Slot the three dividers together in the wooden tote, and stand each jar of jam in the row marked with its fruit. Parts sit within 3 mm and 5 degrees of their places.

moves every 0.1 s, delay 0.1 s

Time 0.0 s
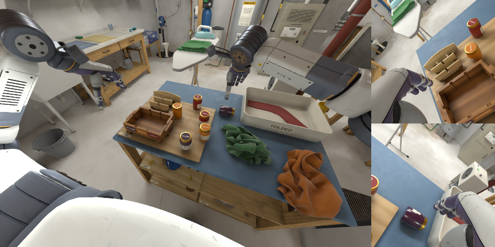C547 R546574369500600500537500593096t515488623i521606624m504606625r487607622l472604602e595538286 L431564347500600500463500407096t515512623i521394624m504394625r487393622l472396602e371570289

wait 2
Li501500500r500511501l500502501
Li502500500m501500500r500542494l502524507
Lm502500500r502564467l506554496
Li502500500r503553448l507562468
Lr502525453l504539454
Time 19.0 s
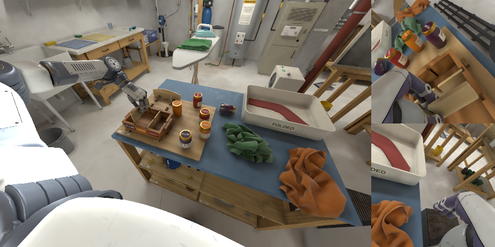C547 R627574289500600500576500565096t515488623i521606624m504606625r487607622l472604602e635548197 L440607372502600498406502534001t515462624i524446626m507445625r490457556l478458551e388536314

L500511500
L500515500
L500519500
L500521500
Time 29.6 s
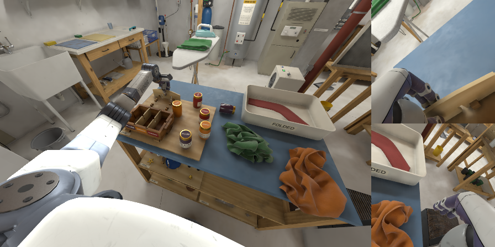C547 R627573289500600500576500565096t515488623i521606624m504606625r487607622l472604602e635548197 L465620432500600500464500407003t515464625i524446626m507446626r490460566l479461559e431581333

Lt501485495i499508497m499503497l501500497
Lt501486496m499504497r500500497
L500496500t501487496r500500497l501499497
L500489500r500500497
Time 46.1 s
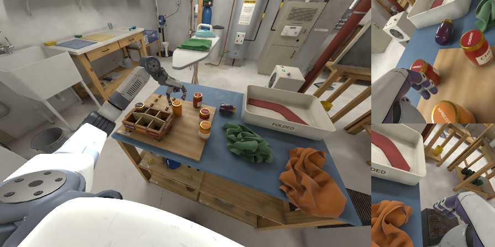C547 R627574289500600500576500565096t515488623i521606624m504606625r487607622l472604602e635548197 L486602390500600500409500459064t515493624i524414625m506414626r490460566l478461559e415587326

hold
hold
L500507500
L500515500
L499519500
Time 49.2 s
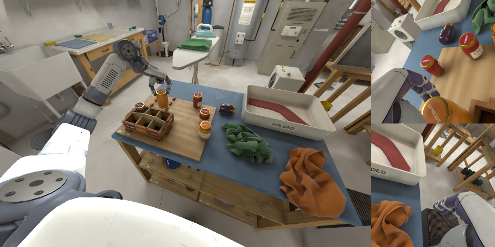C547 R627574289500600500576500565096t515488623i521606624m504606625r487607622l472604602e635548197 L463586381500600501409500459045t515484624i524425625m507424626r491459557l479459552e396580317

L470505488
L483504494e484494487
hold
hold
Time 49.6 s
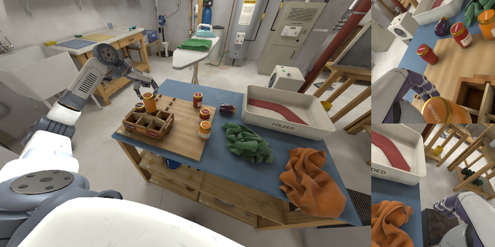C547 R627574289500600500576500565096t515488623i521606624m504606625r487607622l472604602e635548197 L451587377500600501409500459045t515484624i524425625m507424626r490458556l478458551e388577311

L501499499
L500499499
hold
L500500500
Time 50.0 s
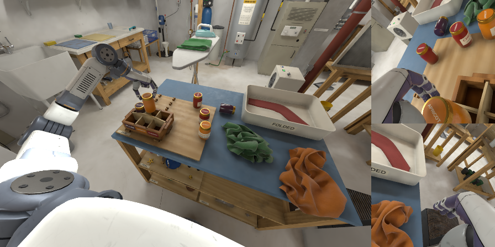C547 R627574289500600500576500565096t515488623i521606624m504606625r487607622l472604602e635548197 L451587377500600501409500459045t515484624i524425625m507424626r490458556l478458551e388577311

L500503500499500499500
L501507499
L500511499
L500517500
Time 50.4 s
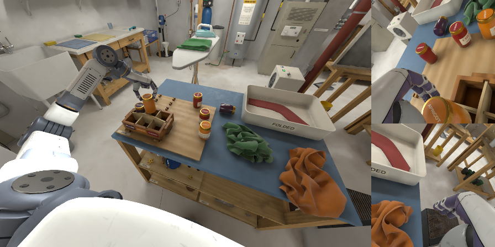C547 R627574289500600500576500565096t515488623i521606624m504606625r487607622l472604602e635548197 L452591377501600500409500459045t515484624i524425625m507424626r490458556l478458551e388578310

L500523500t503476495r500499500
L500526500
L500525500
L500522499
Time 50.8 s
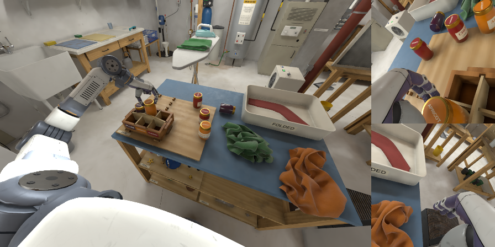C547 R627574289500600500576500565096t515488623i521606624m504606625r487607622l472604602e635548197 L451600377501600499409500459045t515484624i524425625m507424626r490458556l478458551e386582306

L500517499
L500511500
L500507500
L501504500
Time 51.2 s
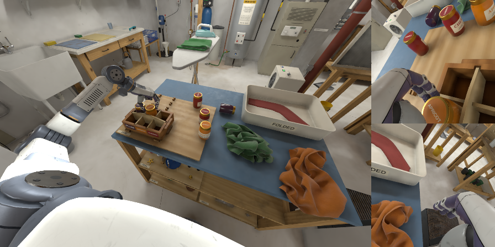C547 R627574289500600500576500565096t515488623i521606624m504606625r487607622l472604602e635548197 L451607377501600500409500459045t515485624i524425625m507424626r490457556l478458551e386583305

L500502499
hold
hold
hold
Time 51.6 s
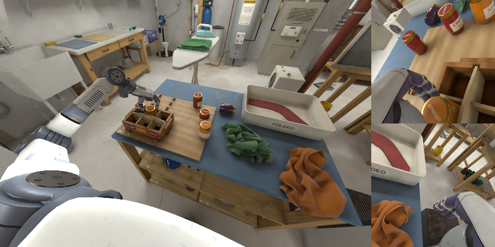C547 R627574289500600500576500565096t515488623i521606624m504606625r487607622l472604602e635548197 L451607377501600500409500459047t516485624i524424625m507424625r490457556l478458551e386583305

Lt501488498i499506499m500506498
L500500500t499500500i500501500m500501500
Lt500502500i500498500m500498500
Lt500504500i500496500m500496500
Lt500508500i500490500m500490500r500501502l500501501
Lr500503503l501503503
Lt500504500i499494500m500494500r500502506l501502505
Lm500499500r500501504
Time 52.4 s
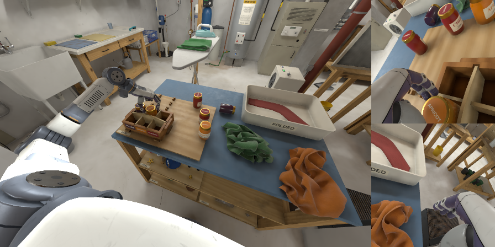C547 R627574289500600500576500565096t515488623i521606624m504606625r487607622l472604602e635548197 L451607377501600500409500459065t515494624i524414626m507414626r490460559l479461554e386583305

Lt500499500r500500503l500500502
L500495500r500500502l500499503
L500488500r500500502
L506478498r500500502l500500503
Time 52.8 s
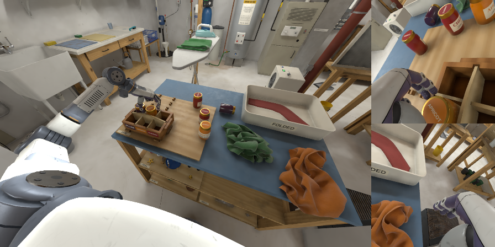C547 R627574289500600500576500565096t515488623i521606624m504606625r487607622l472604602e635548197 L451606377501600500409500459064t515493624i523414626m507414626r490460563l478460557e386583305

L515468494r500500502
L528469489r500500502
L541479484r500500502
L549491481
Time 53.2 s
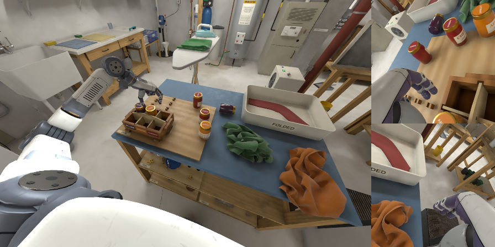C547 R627574289500600500576500565096t515488623i521606624m504606625r487607622l472604602e635548197 L459595374501600500409500459064t515493624i523414626m507414626r490460565l478461559e391582311

L552496480
L552499479500500500500
L551501479
L551503479
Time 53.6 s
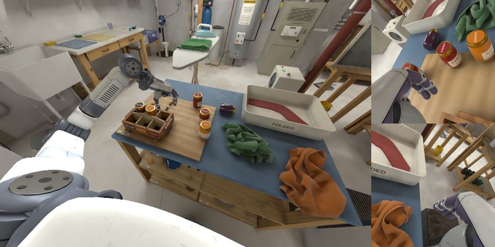C547 R627574289500600500576500565096t515488623i521606624m504606625r487607622l472604602e635548197 L481593365500600500409500459064t515493624i523414626m507414626r490460566l478461559e401586318

L552504479
L551507480501500500500
L550509480
L549511480500500500500
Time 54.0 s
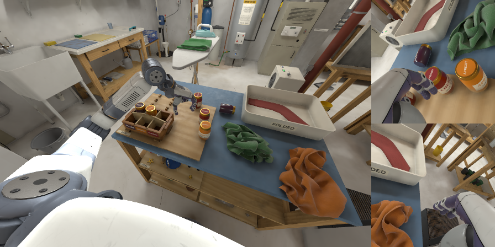C547 R627574289500600500576500565096t515488623i521606624m504606625r487607622l472604602e635548197 L502596357500600501409500459064t515493624i523414626m507414626r490460566l478461559e416590324

L548513481
L539513485
L527511489
L515506493
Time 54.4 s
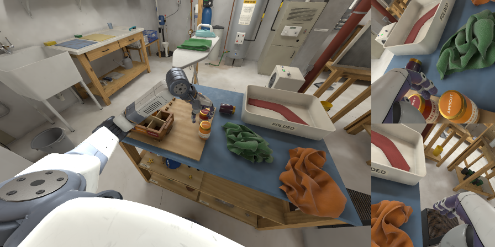C547 R627574289500600500576500565096t515488623i521606624m504606625r487607622l472604602e635548197 L520601350500600500409500459064t515493624i523414626m507414626r490460566l478461559e429594326

L506502497
hold
hold
L500508500
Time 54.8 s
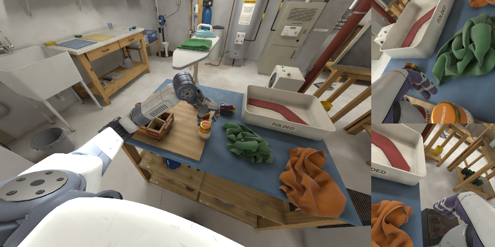C547 R627574289500600500576500565096t515488623i521606624m504606625r487607622l472604602e635548197 L523602348500600500409500459064t515493624i523414626m507414626r490460566l478461559e431595326

L501515499
L501519499
L501516500
L500511500
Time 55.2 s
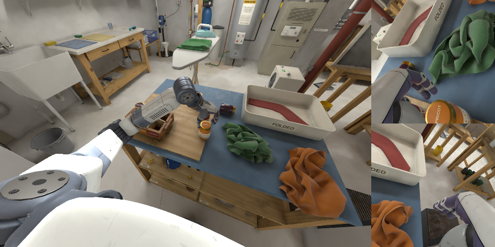C547 R627574289500600500576500565096t515488623i521606624m504606625r487607622l472604602e635548197 L523607348500600500409500459064t515493624i523414626m507414626r490460566l478461559e429598324

hold
hold
hold
Lt500495500i500504500m500505500
hold
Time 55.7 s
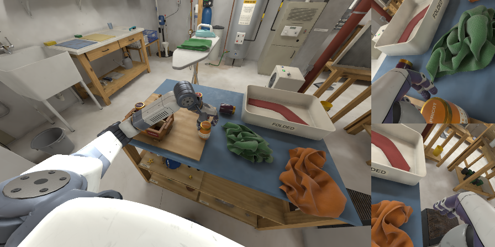C547 R627574289500600500576500565096t515488623i521606624m504606625r487607622l472604602e635548197 L523609348500600500409500459060t515491624i523416626m507416626r490460566l478461559e429598324

Lt500495500i500505500m500505500
Lt500496500i500505500m500506500
Lt500496500i500505500m500506500
Lt499496500i500505500m500506500
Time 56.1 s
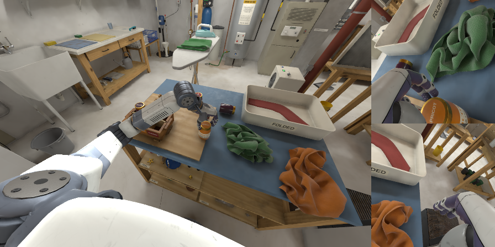C547 R627574289500600500576500565096t515488623i521606624m504606625r487607622l472604602e635548197 L523609348500600500409500459050t516487624i523421626m507422626r490460566l478461559e429598324

Lt499501500i500505500m500502500
Li500505500m500501499
Lt500501500i500506500
Lt501490499i500503499m500505498r500500499
Lt501481498i499506499m500509498r500500497l501500498
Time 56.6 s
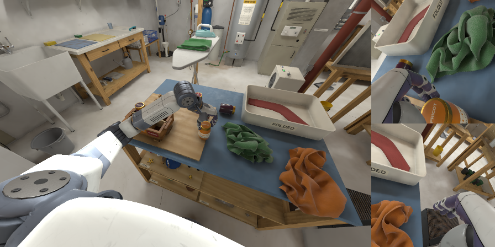C547 R627574289500600500576500565096t515488623i521606624m504606625r487607622l472604602e635548197 L523609348500600500409500459048t515488624i524426626m507424625r490460566l478461559e429598324

Lt502474495i499509498m499512497
L498496501i499510498r500500497l501499497
L495490501t501475495i499512498m499513497r500500497
L485482503l501500498
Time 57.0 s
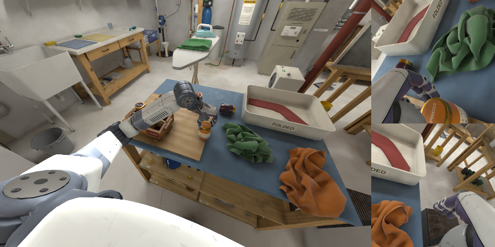C547 R627574289500600500576500565096t515488623i521606624m504606625r487607622l472604602e635548197 L522609348500600500409500459045t516485624i524426625m506424625r490460563l479460556e428598324

L469476505t501477495r500500497l500500498
L455473507
L449474508t501476495r500499497l500500498
L447477508
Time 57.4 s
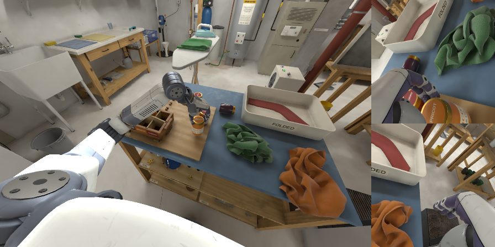C547 R627574289500600500576500565096t515488623i521606624m504606625r487607622l472604602e635548197 L509599350500600501409500459044t516485624i524426626m506425625r490460560l479460554e416592323

L447478508m500513496r500499498l500499498
L447479508
L447479509
L447479509r499499499l500499499
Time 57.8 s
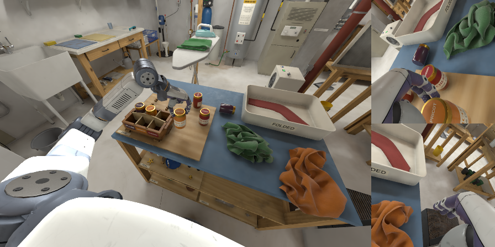C547 R627574289500600500576500565096t515488623i521606624m504606625r487607622l472604602e635548197 L487591354500600501409500459044t516485624i524426626m506425625r490459557l478459552e398584316

L446480509
L446481508
L446482508r500499499l500500499
L448489508e473480475
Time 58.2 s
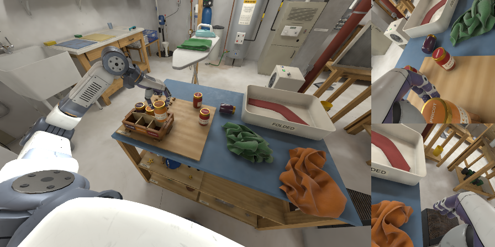C547 R627574289500600500576500565096t515488623i521606624m504606625r487607622l472604602e635548197 L464583358500600501409501459044t516485624i524426626m506425625r490458557l478458551e384575306

L451501508e474484471
L462512506
L479518503
L493515501
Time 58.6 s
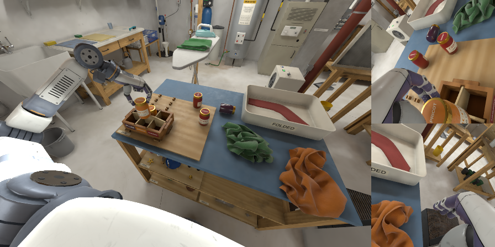C547 R627573289500600500576500565096t515488623i521606624m504606625r487607622l472604602e635548197 L446584361500600500409500459044t515485624i524426626m506425625r490458556l478458551e375570296

hold
hold
hold
hold
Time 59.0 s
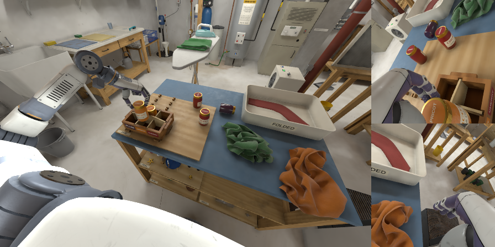C547 R627573289500600500576500565096t515488623i521606624m504606625r487607622l472604602e635548197 L446587361500600500409500459044t516485624i524426626m506425625r490458556l478458551e375571296

L500501499501500501500
L501503498502500501500
L501506498
L500511499501500500500
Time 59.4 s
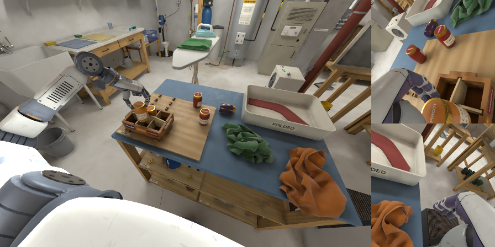C547 R627573289500600500576500565096t515488623i521606624m504606625r487607622l472604602e635548197 L446589361499600502409500459044t516485624i524426626m506425625r490458556l478458551e374571295

L500518500
L500524500
L500526500
L500525499
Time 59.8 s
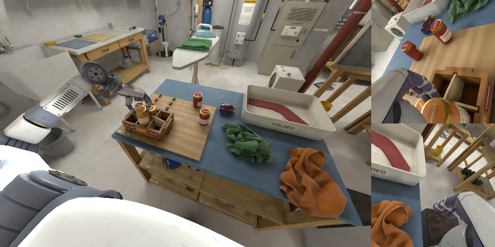C547 R627573289500600500576500565096t515488623i521606624m504606625r487607622l472604602e635548197 L446598361499600502409500459044t516485624i524426626m506425625r490458556l478458551e375576292

L501521499
L500516500
L500512500t500476495r500499500
L500508500
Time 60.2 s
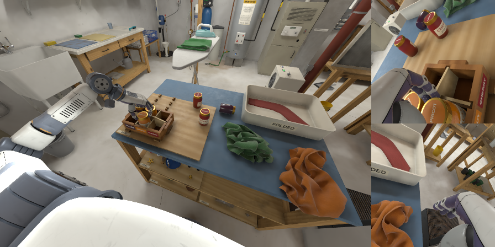C547 R627573289500600500576500565096t515488623i521606624m504606625r487607622l472604602e635548197 L446606361499600502409500459044t515485624i524426626m506425625r490457556l478458551e375580290

L500504500
hold
L500501499
hold
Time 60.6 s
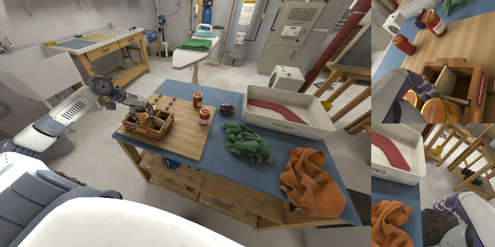C547 R627574289500600500576500565096t515488623i521606624m504606625r487607622l472604602e635548197 L446607361499600503409500459044t515485624i524426626m506425625r490457556l478458551e375581290

hold
Lt500482497i499509498m500510497
L500500500t500494499i500503499m500504499
Lt500501500i500499500m500499500
Lt500503500i500497500m500497500
Lt500504500i500495500m500495500
Lt500509500i500487500m500489500r500502503l501501504
Lt500506500i500490500m500492500r500501503l500501503
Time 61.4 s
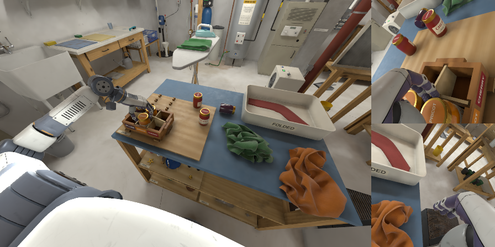C547 R627573289500600500576500565096t515488623i521606624m504606625r487607622l472604602e635548197 L446607361499600503409500459061t515492624i524417626m506416625r490458558l478459552e375581290

Lt500502500i500494500r500502507l501502506
Lr500500504l500501503
L500495500r500501503l500500503
L500488500r500500502l500500502
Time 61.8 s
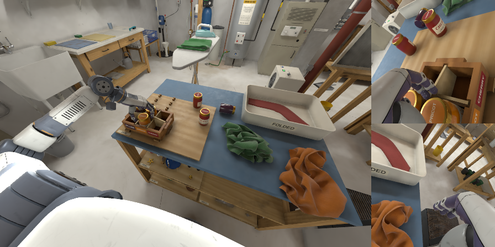C547 R627573289500600500576500565096t515488623i521606624m504606625r487607622l472604602e635548197 L446607361499600502409500459064t515493624i524414625m506414625r490459562l478460557e375580290

L508479501r500500502
L521472503r500500502
L535475506r500500502l501500501
L547486508m500501500
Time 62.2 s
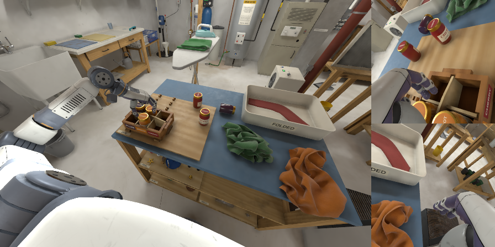C547 R627573289500600500576500565096t515488623i521606624m504606625r487607622l472604602e635548197 L453597362499600503409500459064t515492624i524414626m506414625r490459565l478460558e378577298

L554496509499500499500r500501501
L557501509l500501501
L556503509
L556503508
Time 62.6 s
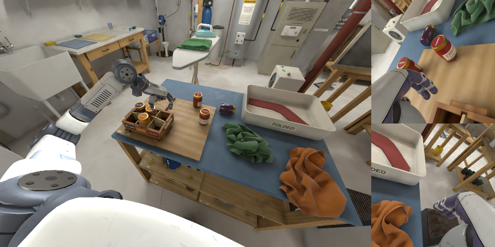C547 R627573289500600500576500565096t515488623i521606624m504606625r487607622l472604602e635548197 L476597365500600501409500459063t515492624i524414626m506414625r490460566l479461559e396586313

L555503508
L555504508500500500500
L555505509
L555505509
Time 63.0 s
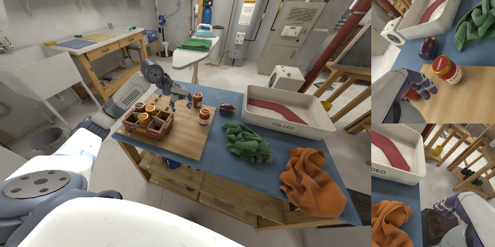C547 R627573289500600500576500565096t515488623i521606624m504606625r487607622l472604602e635548197 L499598369499600501409500459063t515492624i524414626m506414625r490460566l479461560e415590324

L554505508500500499500
L552505507
L543506506
L530506505
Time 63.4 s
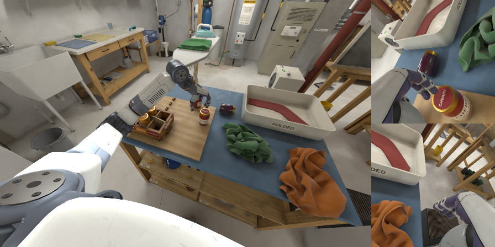C547 R627574289500600500576500565096t515488623i521606624m504606625r487607622l472604602e635548197 L521601372500600500409500459063t515492624i524414626m506414625r490460566l479461560e433590330

L517504503
L507502501
hold
hold
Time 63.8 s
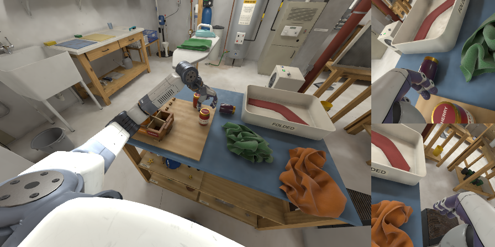C547 R627573289500600500576500565096t515488623i521606624m504606625r487607622l472604602e635548197 L525602372500600501409500459063t515492624i524414626m506414625r490460566l479461560e437590330

L499507500
L499515501
L500519501
L500517501
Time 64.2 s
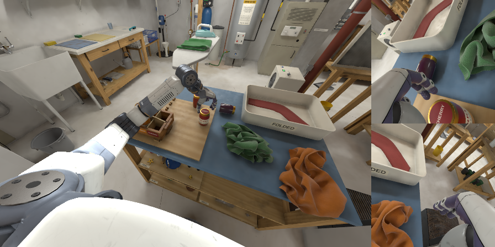C547 R627573289500600500576500565096t515488623i521606624m504606625r487607622l472604602e635548197 L525607373500600501409500459063t515492624i524414626m506414625r490460566l479461560e437593329

L500510500
hold
hold
Lt500495500i500505500m500505500
L500500500
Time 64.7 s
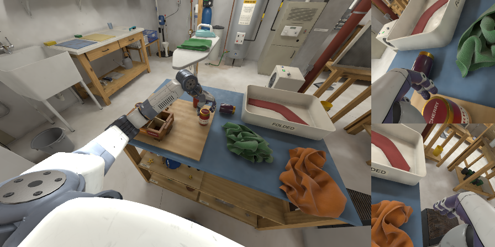C547 R627573289500600500576500565096t515488623i521606624m504606625r487607622l472604602e635548197 L525609373500600501409500459062t515492624i524415626m506415625r490460566l479461560e436594328

Lt500495500i500505500m500505500
Lt500495500i500505500m500505500
Li500505500m500505500
Lt500501500i500505500m500505500
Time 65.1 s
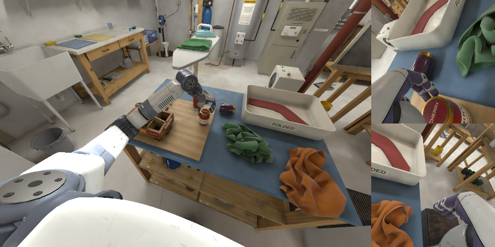C547 R627573289500600500576500565096t515488623i521606624m504606625r487607622l472604602e635548197 L525609373500600501409500459051t515487624i524421626m506421625r490460566l479461560e436594328

Li500505500m500505500
Li500502500m500501500
Lt501491499i499504499m500504498l500499499
Lt501481498i499507499m500507498r500500497l501499498
L499499500t502475496i499511498m500511497l501499497
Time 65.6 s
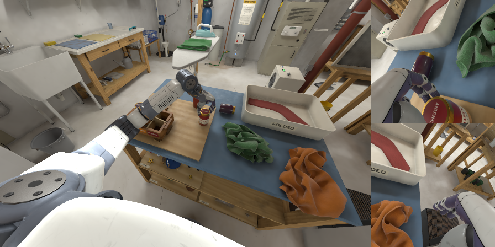C547 R627573289500600500576500565096t515488623i521606624m504606625r487607622l472604602e635548197 L525609373500600501409500459046t515486624i524425625m506425625r490460565l479461559e436594328

L497493500i499511498r500500497
L493486500t502476496i499513498m500513497r500500497l501500498
L479477500r500500497l500500498
L464473499l500500498
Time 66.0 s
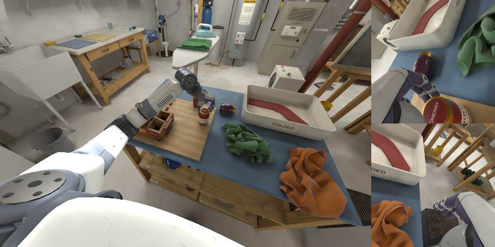C547 R627574289500600500576500565096t515488623i521606624m504606625r487607622l472604602e635548197 L521605372500600501409500459045t515485625i525425626m506425626r490460561l479460556e433592328

L454473498t501476495r500500497l500500498
L450476498
L448478499r500499497l500499498
L449479499
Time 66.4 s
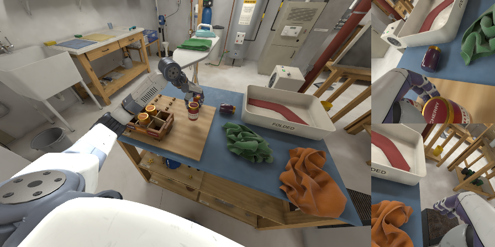C547 R627573289500600500576500565096t515488623i521606624m504606625r487607622l472604602e635548197 L503596372500600501409501459045t515485625i525425626m506425626r490460559l479460554e418588326

L449480498
L448481498t502476495r499499499l500499498
L448486498
L451492499
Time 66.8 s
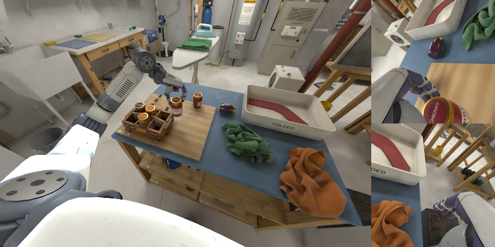C547 R627573289500600500576500565096t515488623i521606624m504606625r487607622l472604602e635548197 L482588372500600501409501459045t515485625i525425626m506425626r490459557l478459552e403583320

L463498499r500498499
L475500499
L489501500
L497500500
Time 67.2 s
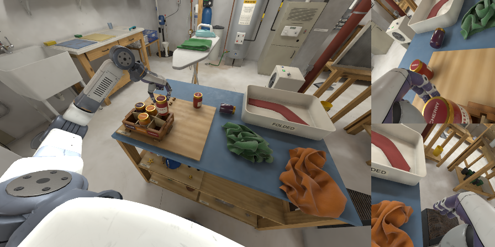C547 R627573289500600500576500565096t515488623i521606624m504606625r487607622l472604602e635548197 L468587371500600501409501459045t515485625i525425626m506425626r490457556l478458551e395582315

L500499500
hold
hold
L500500500500500501500
L501502499
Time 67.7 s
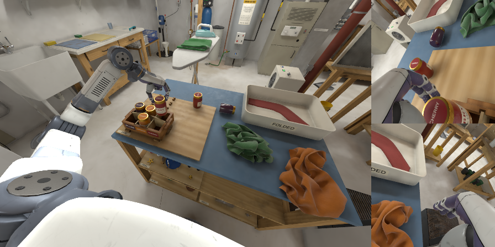C547 R627573289500600500576500565096t515488623i521606624m504606625r487607622l472604602e635548197 L467587371500600501409500459045t515485625i525425626m506425626r490457556l478458551e395581315

L501506499
L500511499
L500518500
L500523500
